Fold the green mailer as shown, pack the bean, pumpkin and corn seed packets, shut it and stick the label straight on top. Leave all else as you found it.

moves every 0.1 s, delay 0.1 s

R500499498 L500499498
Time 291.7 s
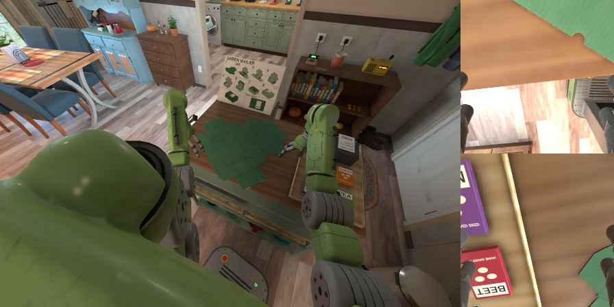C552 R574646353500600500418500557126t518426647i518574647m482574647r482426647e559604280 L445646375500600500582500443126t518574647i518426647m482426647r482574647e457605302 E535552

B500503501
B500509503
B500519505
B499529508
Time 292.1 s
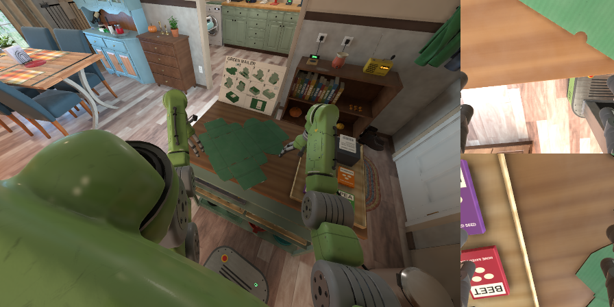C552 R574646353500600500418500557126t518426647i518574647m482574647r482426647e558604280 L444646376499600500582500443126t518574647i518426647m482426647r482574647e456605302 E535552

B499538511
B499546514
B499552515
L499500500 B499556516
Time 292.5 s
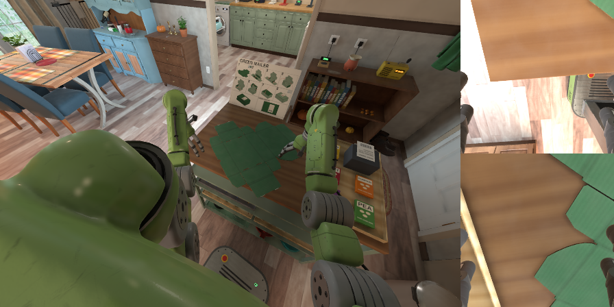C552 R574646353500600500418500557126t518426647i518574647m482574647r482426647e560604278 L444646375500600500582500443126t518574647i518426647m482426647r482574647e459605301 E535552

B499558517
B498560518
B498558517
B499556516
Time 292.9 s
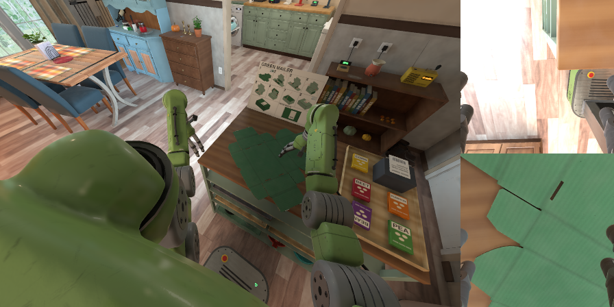C552 R574646353500600500418500557126t518426647i518574647m482574647r482426647e561604278 L445646375500600500582500443126t518574647i518426647m482426647r482574647e460605300 E535552

B499552515
B499546514
B499538512
B500530509
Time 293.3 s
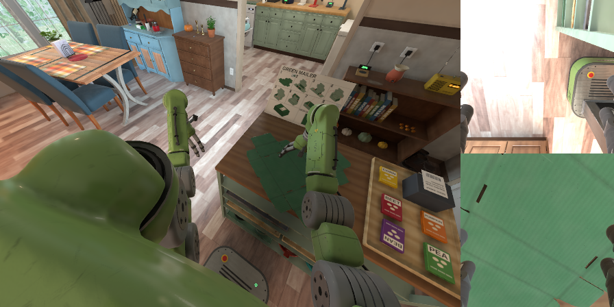C552 R575646352500600500418501557126t518426647i518574647m482574647r482426647e562604277 L445647375500600500582500443126t518574647i518426647m482426647r482574647e460605300 E535552

B500520506
B500510503
hold
hold
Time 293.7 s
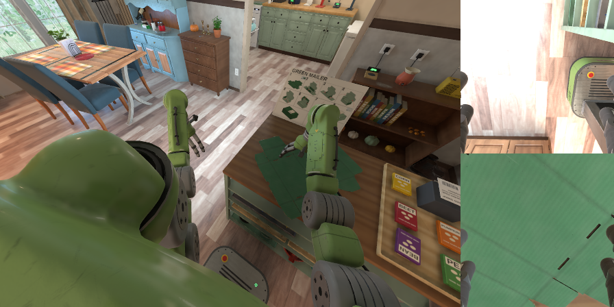C552 R575646352500600500418500557126t518426647i518574647m482574647r482426647e560604279 L446647375500600500582500443126t518574647i518426647m482426647r482574647e459605301 E535552

hold
hold
hold
hold
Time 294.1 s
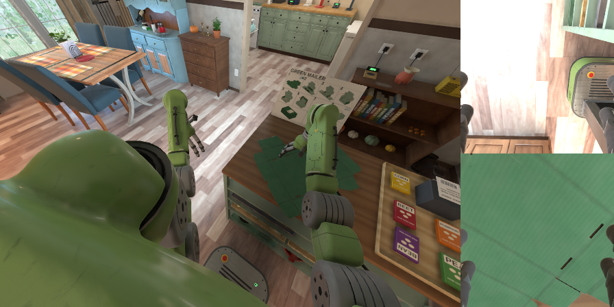C552 R574646353500600500418500557126t518426647i518574647m482574647r482426647e558604280 L445646375500600500582500443126t518574647i518426647m482426647r482574647e456605302 E535552

hold
hold
hold
hold
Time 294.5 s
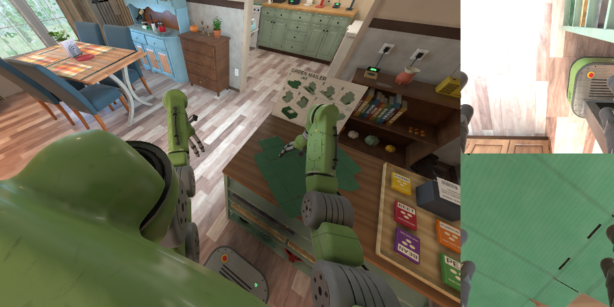C552 R575646353500600500418500557126t518426647i518574647m482574647r482426647e559604280 L445646375500600500582500443126t518574647i518426647m482426647r482574647e457605302 E535552

E496500
E476499
E444497
E411495
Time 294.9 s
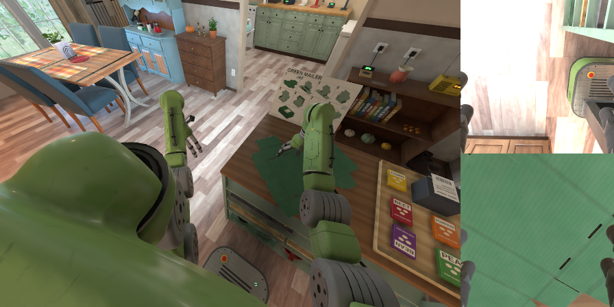C552 R569646356500600500416500554126t518426647i518574647m482574647r482426647e556604282 L439646373500600500584500446126t518574647i518426647m482426647r482574647e454605300 E532552

E390494
E390494
E410496
hold
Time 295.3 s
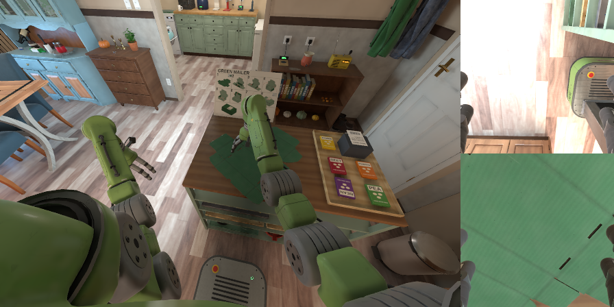C551 R511647375500600500401500514126t518426647i518574647m482574647r482426647e529604302 L385647337500600500599500486126t518574647i518426647m482426647r482574647e429606276 E508550

hold
hold
hold
hold
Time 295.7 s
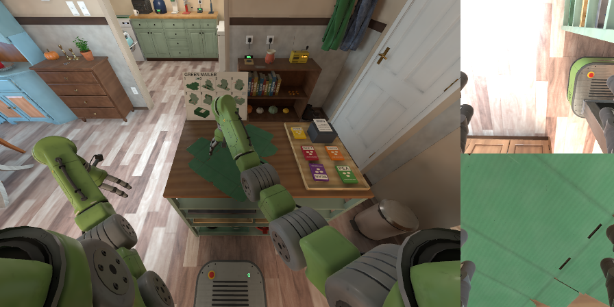C550 R491647375500600500400500501126t518426647i518574647m482574647r482426647e519604306 L371647320500600500600500499126t518574647i518426647m482426647r482574647e423606267 E500550

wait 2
R525497516509500492500t500504500i500496500m500496500r500504500 L514499510502500499500t500496500i500504500m500504500r500496500
R549495533517499484500t500509500i500491500m500491500r500509500 L528500521504499498500t500490500i500510500m500510500r500490500
R563490543522499480500t500512500i500488500m500488500r500511500e506506500 L536500527504499497500t500488500i500512500m500512500r500488500e509504506
R562485544523499479500t500510500i500489500m500489500r500511500e506504499 L536499527504499497500t500490500i500511500m500511500r500489500e508506507
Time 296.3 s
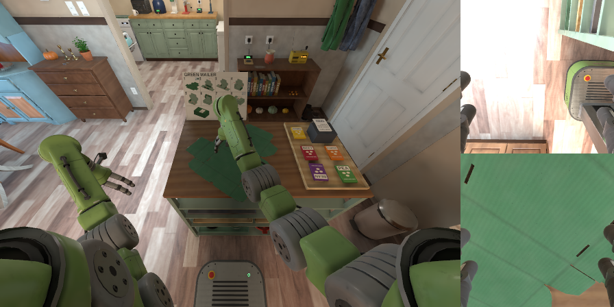C550 R500646382511599511401511501123t518431647i518569647m482569647r482431647e521606306 L377647324501600502600499500123t518569647i518431647m482431647r482569647e425606267 E500550

R560478544524498478500t500507500i500489500m500489500r500511500 L536499528505499496500t500493500i500511500m500511500r500489500e507505507
R557472542524497477500t500505500i500489500m500489500r500511500 L535500527505499496500t500495500i500511500m500511500r500489500
R553465540524496476500t500505500i500489500m500489500r500511500 L534500526505499496500t500495500i500511500m500511500r500489500
R550459539524495476500t500506500i500489500m500489500r500511500 L534499527505499497500t500494500i500511500m500511500r500489500
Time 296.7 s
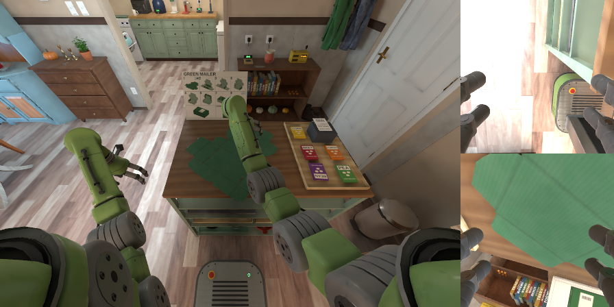C550 R524637401537584540408538505097t518442647i518555647m482555647r482445647e524608305 L390646336506600508600494501097t518558647i518445647m482445647r482555647e428607269 E500550

R547453536524494475500t500507500i500489500m500489500r500511500 L535500527505499497500t500493500i500511500m500511500r500489500
R543448534524493475500t500508500i500489500m500489500r500511500 L535500527505499496500t500492500i500511500m500511500r500489500
R535443530524491474500t500509500i500489500m500489500r500511500 L535499526505500496500t500491500i500505500m500505500r500495500
R526440527524488473500t500509500i500488500m500488500r500512500 L535499527505499496500t500491500i500505500m500505500r500495500
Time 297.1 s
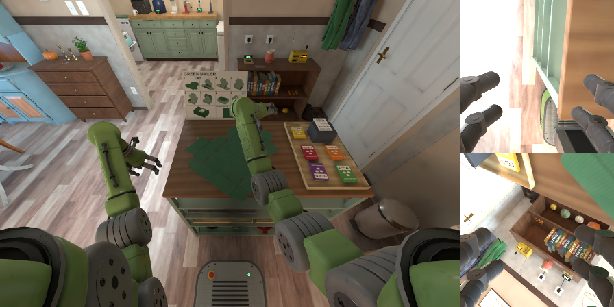C550 R544619417556551565424564515076t518450647i518542647m482542647r482458647e528611305 L404647348510598514599490502076t518550647i518458647m482458647r482542647e431607272 E500550

R516439522523487472500t500509500i500489500m500489500r500511500 L535500527506499497500t500491500i500504500m500504500r500496500
R508441518521486472500t500509500i500494500m500494500r500506500e506506497 L534500526506499497500t500492500e507507511
R498445514519484472500t500512500i500496500m500496500r500504500 L534500526505499497500t500492498i500516497m500516497r500484497
R490450510517482471500t500501499i500497499m500497499r500503499 L534499526505499497500t500498500i500501500m500501500r500499500
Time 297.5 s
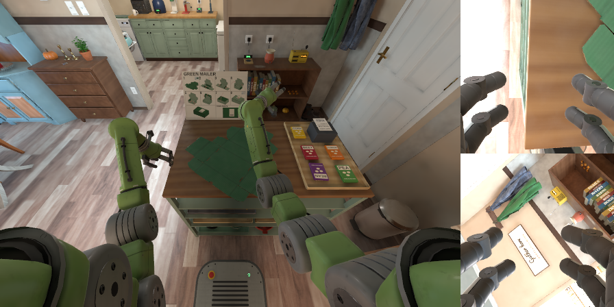C550 R551594428554507584449582526052t518461647i518530647m482530647r482470647e532615304 L419647359514597521599485503060t518539647i518463647m482463647r482537647e435608276 E500550

R481457505514480471500t500509498i500484496m500484496r500517496 L535500527505499496500
R475464502512480471500t500503500i500499500m500499500r500501500 L535500527505499496500t500501501
R470476499509479471500t500505501 L533500526505499497500
R467487497506480472500t500502501e512501495 L531499524505499497500
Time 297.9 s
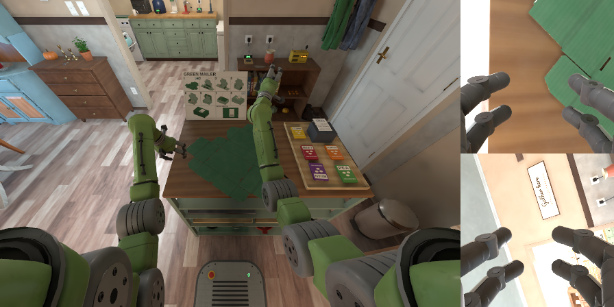C550 R543575432527474593476591533034t518470646i518521645m482521645r482480645e537618301 L433648371519595527598480503055t518536647i518465647m482465647r482535647e438609281 E500550

R472494495503483477500 L526499519505499497500
R479498494502487482500 L520500515
R483502493501489486500i500501500m500501500 L516500511503500499500
R484503493501490487500e504473494 L514499511503500499500e504504508
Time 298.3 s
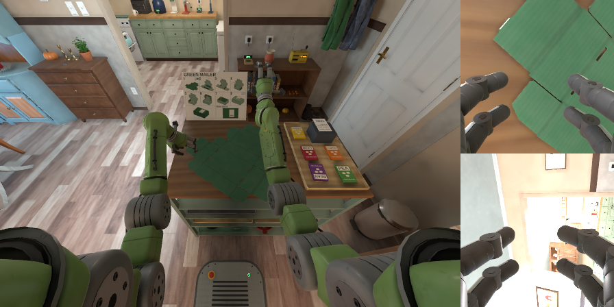C550 R531573431496466594498594534039t518472647i518527647m482527647r482473647e540615297 L443649380521592532597476503056t518536647i518464647m482464647r482536647e441609285 E500550

R481509492499488484500 L518499513503500498500
R476522490495485478500 L525500519504499497500
R473534485492482474500 L531500525505499497500
R475546481489480471500 L534501527505499497500
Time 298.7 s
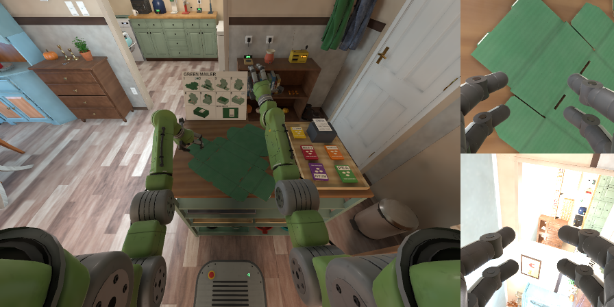C550 R522577428473472592515593533039t518472647i518528647m482528647r482472647e543602293 L451648386524591535596474503056t518536647i518464647m482464647r482536647e443609289 E500550

R482553478487481471500e510486495 L535500527505499497500e507497511
R491559474484483471500 L535500526505499497500e512497517
R501563471482485472500 L534500526505499497500
R509563468481486472500 L534498527506499497500
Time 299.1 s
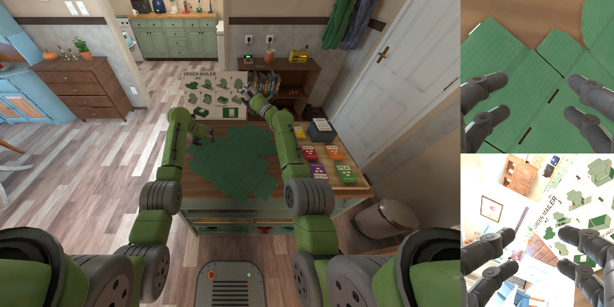C550 R513599420446504584544587524040t518472647i518528647m482528647r482472647e546595289 L465649398527587540595470502056t518536647i518464647m482464647r482536647e447608296 E500550

R517565466480488473500 L534501526506499496500
R524561464479490474500 L534499527506498496500
R530558462479491475500 L533500527505498497500
R534550462480493476500 L534499527506499497500
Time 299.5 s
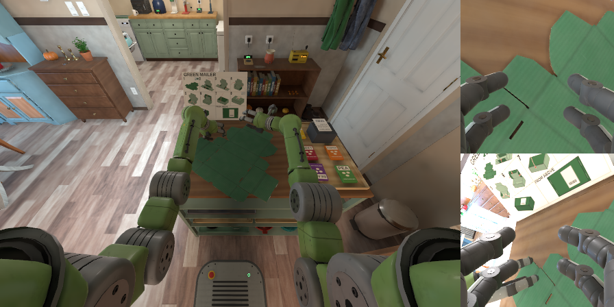C550 R519627406443546568570570511040t518472647i518528647m482528647r482472647e549595286 L479649409530583547594465502056t518536647i518464647m482464647r482536647e453605303 E500550

R536544462481494478500 L534500526506499497500
R535536464482496480500 L533500526506499497500
R529528470485497484500 L528499522505499497500
R516513483492498491500 L515499512
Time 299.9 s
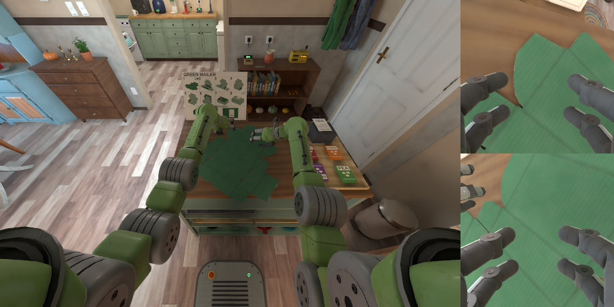C550 R534647390457577547588548502040t518472647i518528647m482528647r482472647e551595283 L493650421533579552592461500056t518536647i518464647m482464647r482536647e459599312 E500550

hold
hold
hold
Re501525505
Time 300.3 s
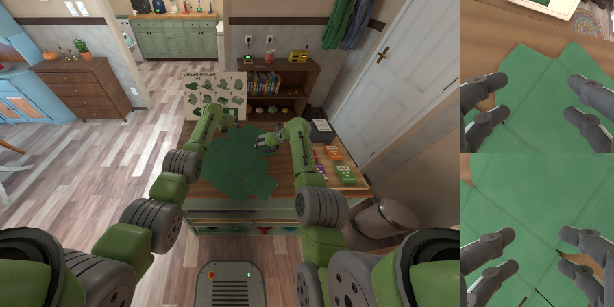C550 R538651386463583541591541500040t518472647i518528647m482528647r482472647e551595283 L497650424534577554591460500056t518536647i518464647m482464647r482536647e461596314 E500550

hold
R499499499 L499498497
R498498498
R498498498
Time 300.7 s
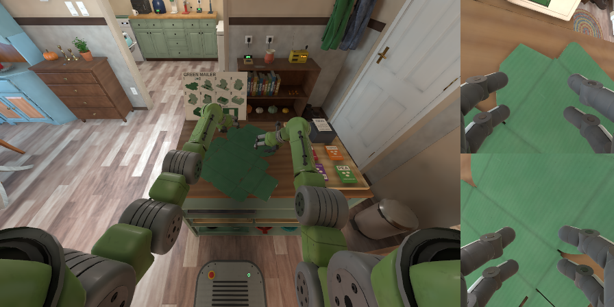C550 R538651386463583541591541500040t518472647i518528647m482528647r482472647e551595283 L497649424534577555591460500056t518536647i518464647m482464647r482536647e461596314 E500550

Re501525504
hold
hold
R499510499e500510503 L499510498e500497502
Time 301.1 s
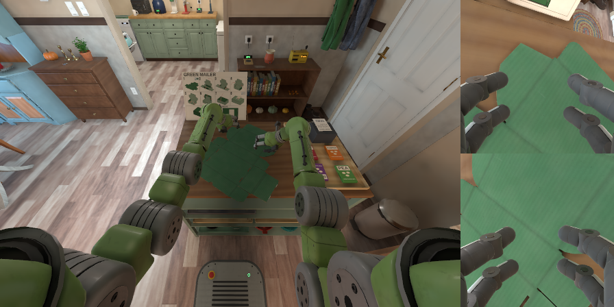C550 R538651386463583541591541500040t518472647i518528647m482528647r482472647e551595283 L497649424534577555591460500056t518536647i518464647m482464647r482536647e461596314 E500550

R499526498e500510504 L498525497e500505503
R499534498 L498534497
R499530499500500500500 L498530498
R499521498 L499520498
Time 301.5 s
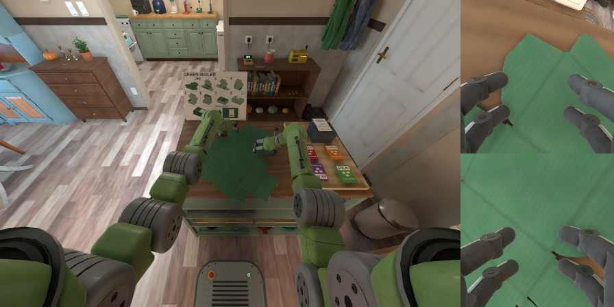C550 R537660386463583541591541500040t518472647i518528647m482528647r482472647e551598284 L497659424534577554591460500056t518536647i518464647m482464647r482536647e461598314 E500550

hold
hold
Rm500503501
Rm500504501 Lm500497501
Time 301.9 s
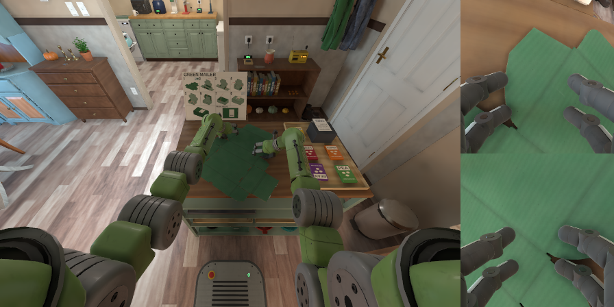C550 R537664386463583541591541500040t518472647i518528647m482525646r482472647e551600285 L497662425534577555592460500056t518536647i518464647m482466646r482536647e461598316 E500550

R499501498 L497502493
R498501496499500500500m500505501 L492502485m500496501
R495501492 L484502473499500500500m500495501
R493501489499499500500m500506502e497510494 L478502463497501500500m500494500
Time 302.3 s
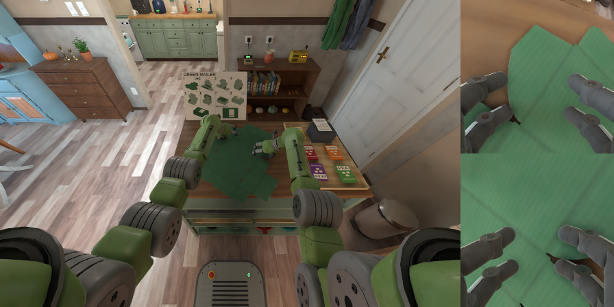C550 R537664385463584540591541500040t518472647i518528647m482526646r482472647e551600284 L495662421534577555592460500056t518536647i518464647m482467647r482536647e460602312 E500550

R491502487498499500500 L475502457495502499500m500493500
R491502487m500506502e497511494 L475502457494503499500m500493500
R490503489m500506501 L477503457494503500500m500493501
R489503489498500500500 L477503457494503500500
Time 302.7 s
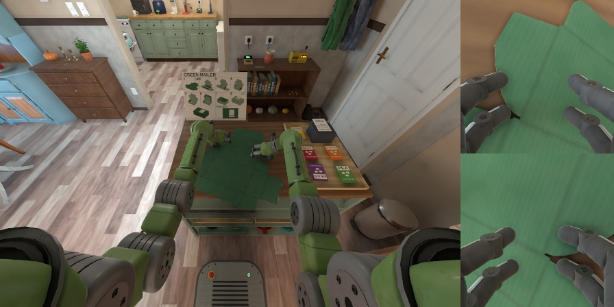C550 R534664382463584539591540500040t518472647i518528647m482527647r482472647e550603281 L485663405535579550591460500056t518536647i518464647m482465646r482536647e454613299 E500550

R487503489e496508495 L479503457493502500500
R487503489e496511494 L479503456493502500500
R486503490499499501500e496510494 L480503455493503500500m500493501e494506483
R484503490498499501500e496509495 L481503455493503500500e491510472
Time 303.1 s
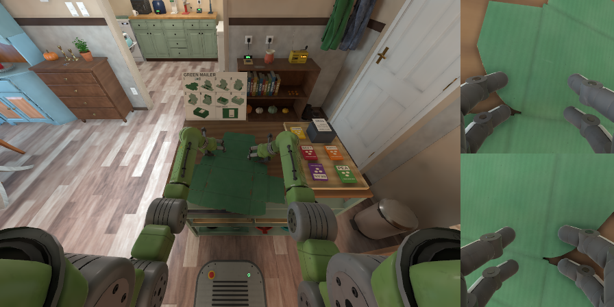C550 R530664378463585538592540500040t518472647i518528647m482529646r482472647e548606278 L477663388536583543592460500056t518536647i518464647m482465647r482536647e450618286 E500550

R485503491e496510496 L484504461494503500500m500493500
R488503492e497509496 L488504468495502500500
R492503495m500503502 L493503480
hold
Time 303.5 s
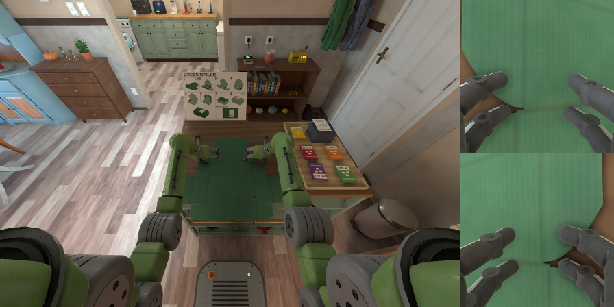C550 R525664376462585536591540500040t518472647i518528647m482529646r482472647e546609276 L472663375537585536592460500056t518536647i518464647m482465646r482536647e447621276 E500550

Lm500493501
hold
Rm500502501 L499502498499500499500
R499493498 L499492498
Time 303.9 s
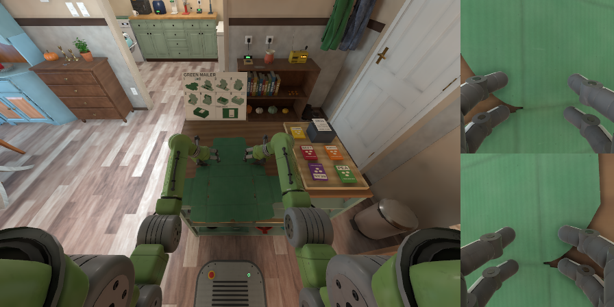C550 R524664376462585536591540500040t518472647i518528647m482529647r482472647e546609276 L471663374537586536592460500056t518536647i518464647m482464646r482536647e447621275 E500550

R498478498e500498501 L499477498
R499472499m500501500e500499502 L500472498m500497501
Rm500498499 L500483498m500504500
R501495498 Lm500506500
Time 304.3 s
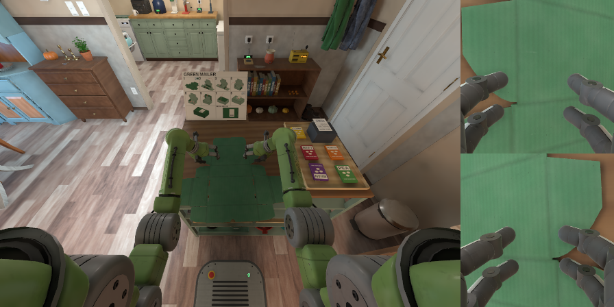C550 R524656375462585536591541500040t518472647i518528647m482530648r482472647e546608275 L471655373538586535591459500056t518536647i518464647m482458647r482536647e447618275 E500550

L500499499
R500499500
Rm500499500
hold
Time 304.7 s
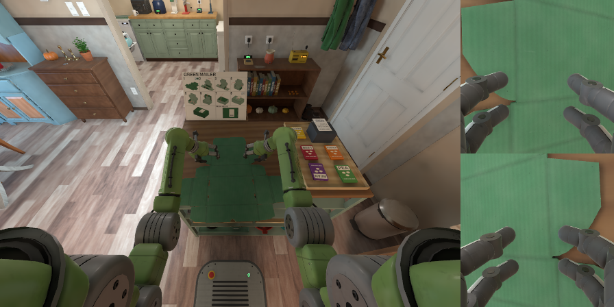C550 R524656375462585536591541500040t518472647i518528647m482529647r482472647e546608276 L471655373538586535591459500056t518536647i518464647m482464647r482536647e447618275 E500550

R500500499 L501499500
R501500499
hold
L500500499
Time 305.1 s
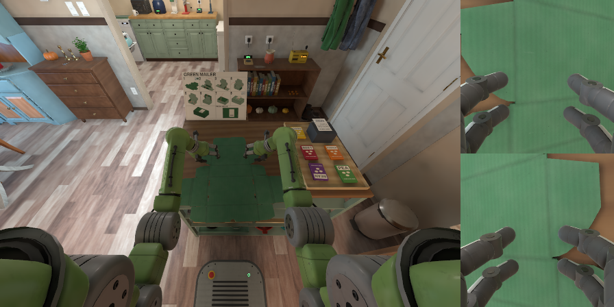C550 R524656375462585536591541500040t518472647i518528647m482528647r482472647e546608276 L471655373538586535591459500056t518536647i518464647m482464647r482536647e447618276 E500550

hold
B498500500
B489498502
B474496504
B459493506
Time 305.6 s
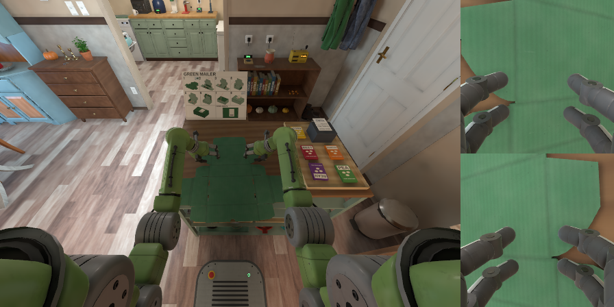C551 R525656375462585536591541500040t518472647i518528647m482528647r482472647e547608274 L471655373538586535591459500056t518536647i518464647m482464647r482536647e447618274 E500550

B451492507
B452492507
B462494506
B479496503
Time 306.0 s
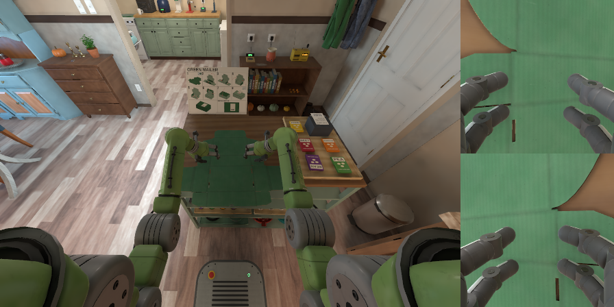C550 R524655375462585536591541500040t518472647i518528647m482528647r482472647e546608276 L471654373538585535591459500056t518536647i518464647m482464647r482536647e447618276 E500550

hold
hold
hold
R499498498
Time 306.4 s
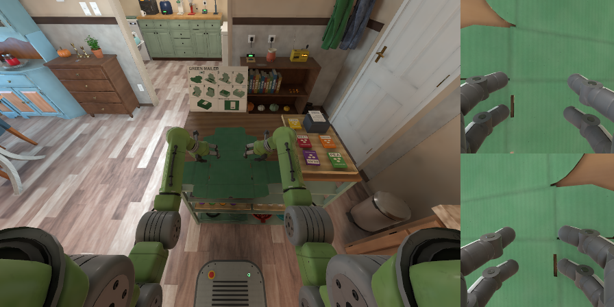C550 R524656376462585536591541500040t518472647i518528647m482528647r482472647e546608277 L471655374538586535591459500056t518536647i518464647m482464647r482536647e447618277 E500550

hold
hold
hold
hold
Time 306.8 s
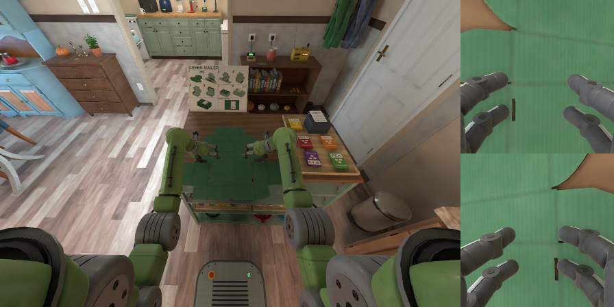C550 R524655375462585536591541500040t518472647i518528647m482528647r482472647e546608276 L471655373538585535591459500056t518536647i518464647m482464647r482536647e447618276 E500550

L500502503
hold
R496499493500500498500t500497500i500503500m500503500r500497500 L498499502500499498500
R485500477498499493500t500491500i500509500m500509500r500491500e492510487 L491499511500496491500e498498503
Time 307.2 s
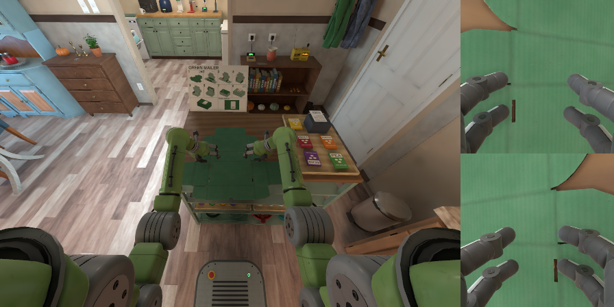C550 R524656375462585536591541500040t518472647i518528647m482528647r482472647e546608275 L471655373538586535591459500056t518536647i518464647m482464647r482536647e447618275 E500550

R474503463497499488500t500486500i500514500m500514500r500486500 L483499521500494485500
R468505458496499485500t500483500i500517500m500517500r500482500 L479500528500493481500
R467506458495499485500 L478500530501492481500
R467507458495499485500 L479502530501491481500
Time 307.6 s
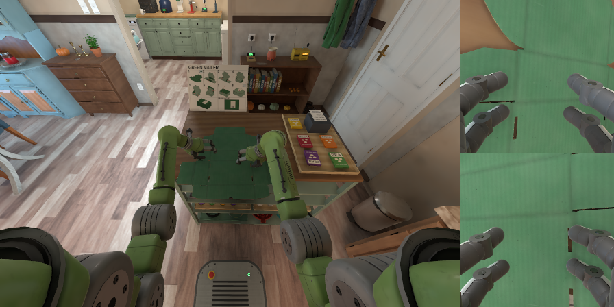C550 R516656364474591533596528500065t518459647i518540647m482540647r482460647e542610268 L466654382550578537583444506056t518536647i518464647m482464647r482536647e442615282 E500550

R468507458495498485500 L480501529500491481500
R470508458495498485500 L481501528500492481500
R474511463496499487500m500501500 L481501528501491481500
R484518476497500492500 L481501529501491481500
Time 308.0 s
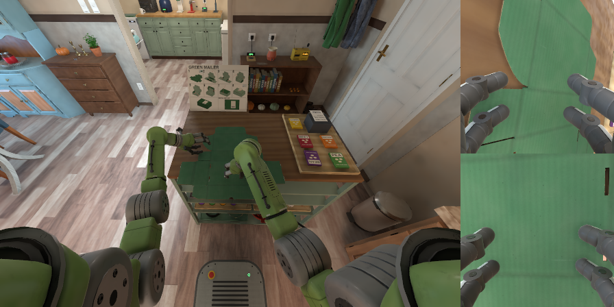C550 R504660347493596527600507500079t518452647i518547647m482547647r482452647e538610260 L459655394565563543563424515056t518536647i518464647m482464647r482536647e436614291 E500550

R493521490 L481501529501491481500
R499520497 L481501530500491482500
R501515499 L487501527500492484500
R501508499 L505499521501495490500
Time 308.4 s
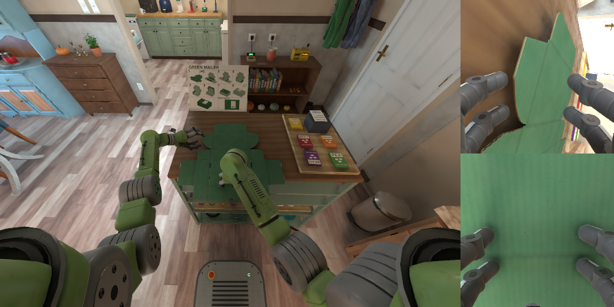C550 R500667341500597524600500500079t518452647i518547647m482548647r482452647e537612258 L452655406574544551539410521056t518536647i518464647m482464647r482536647e428609302 E500550

R501504499500499500500i500501500 L523500514
L533500512
R502499500 L531500511
R502486505501500501500 L519499507
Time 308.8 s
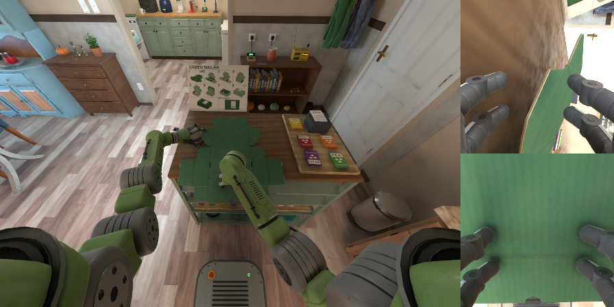C550 R500668341501597525600499501080t518452647i518548646m482548647r482452647e537613258 L458655414575537555530407522056t518536647i518464647m482464647r482536647e429606309 E500550

R502475510505499502500i500500501
R501476512515497502500r500501500
R502486511524496502500 Lm500501499
R503493511530495503500
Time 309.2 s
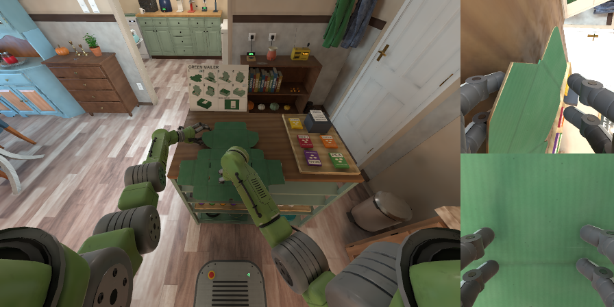C550 R500661345499594533600501502080t518452647i518548647m482548647r482452647e537612256 L462655415575537555530407522056t518536647i518464647m482463647r482536647e431606309 E500550

R505496512532495504500 L501498497
R505499513533495503500
R504500514533495503500
R503499514534495503500
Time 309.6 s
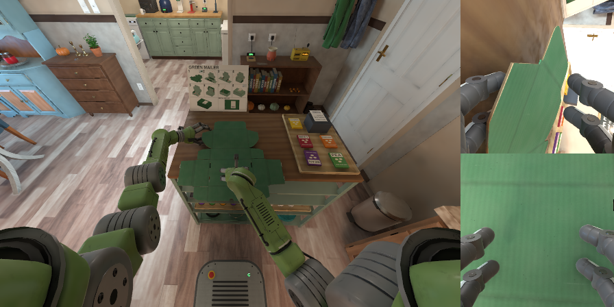C550 R501659352492573568600502509080t518452647i518548647m482548647r482452647e545621243 L462655416575537555530407522056t518536647i518464647m482464646r482536647e431606310 E500550

R504501513532495503500
R503507509527496503500
R501513505520497502500
R500518501512498501500
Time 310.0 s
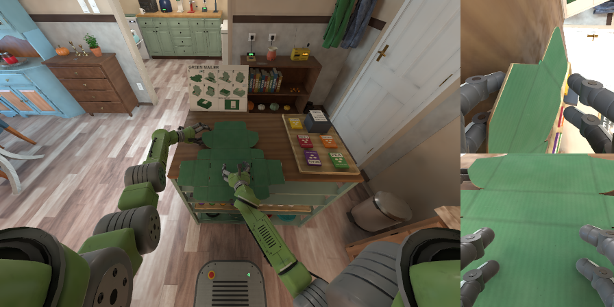C550 R502659358485539591599501516080t518452647i518548647m482548647r482452647e550629234 L462655416575537555530407522056t518536647i518464647m482464646r482536647e431606310 E500550

R500518499506499501500
R500512498
hold
Rr500499500 Lm500503500
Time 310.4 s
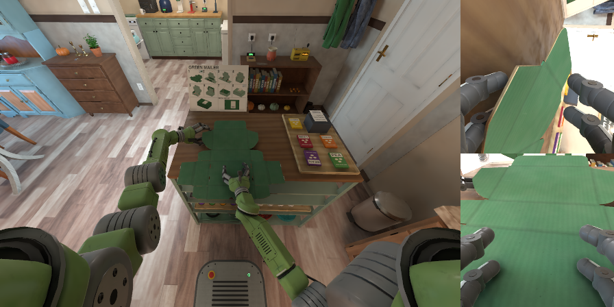C550 R502663359483527595598500518080t518452647i518548647m482549647r482453647e550635233 L462655416575537555530407522056t518536647i518464647m482462646r482536647e431606310 E500550

Rm500498500
Rr500498500 L500497498500499499500m500504500
L497489495504498495500e499515487
Rm500497500 L495478489507499490500m500505500
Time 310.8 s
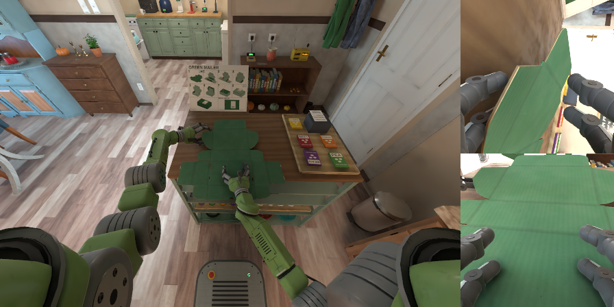C550 R502663359483527595598500518080t518452647i518548647m482549646r482453647e550635233 L462654416575536556529407522056t518536647i518464647m482462647r482536647e431606310 E500550

Rr500498500 L495465483509504488500
Rr500498500 L496457478508509488500
L498455473507512489500
Rm500497501r500497500 L499458469506514490500m500506499
